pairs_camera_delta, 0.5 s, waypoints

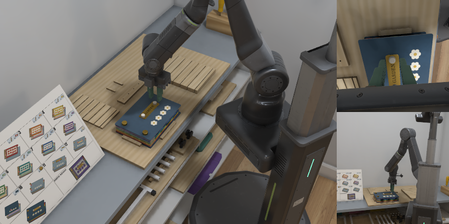R -49 -59 1595, 1 72 69, 85 36 -38, 26. Base. Camera 1961, -1 -72 -69

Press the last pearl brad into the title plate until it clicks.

position x=+43 y=-66 z=-65 rotation rx=-0.1 ry=-0.1 rz=+0.2 grip=+34 | base forward=+0 left=+0 turn_left=+0.0
